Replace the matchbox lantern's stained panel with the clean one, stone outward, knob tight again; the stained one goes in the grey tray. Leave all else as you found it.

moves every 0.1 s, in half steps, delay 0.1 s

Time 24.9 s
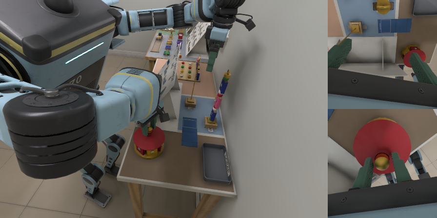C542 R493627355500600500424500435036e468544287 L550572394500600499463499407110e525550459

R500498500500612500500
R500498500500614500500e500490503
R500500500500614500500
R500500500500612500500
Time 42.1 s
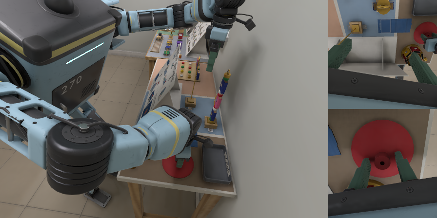C542 R523647337500600500499500400047e470562289 L550572394500600499463499407110e525550459

R489444515498502491500
R476442530498504486500
R459456550498506476500
R442476559496508470500
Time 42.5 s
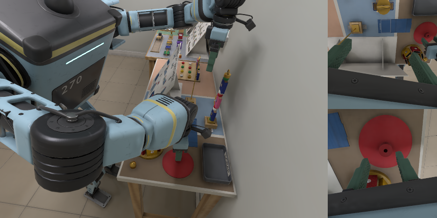C542 R520636341509600499497499400050e469552286 L550572394500600499463499407110e525550459

R424488553497506471500
R414490541499506477500
R407492529500506482500
R406492524500504482500
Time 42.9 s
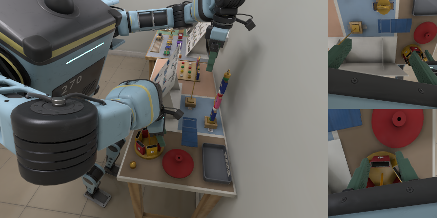C542 R503632352529596496492499400050e468547286 L550572394500600499463499407110e525550459

R409494522499504483500
R413494521498504486500
R435496515499504490500
R456498510499502493500
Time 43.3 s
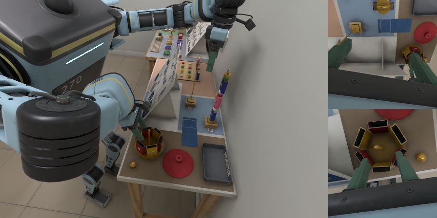C542 R483631356540591495489500401050e470549289 L550572394500600499463499407110e525550459

R478500505
hold
hold
hold
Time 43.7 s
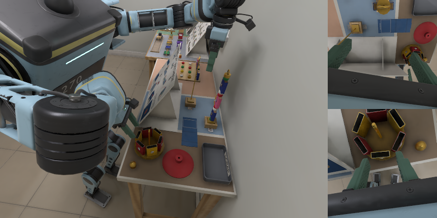C542 R479631357542591495489500401050e471550291 L550572394500600499463499407110e525550459

R503514503500508500500
R505530506500518500500e515522524
R504538507500518500500e515530524
R504540505500510500500
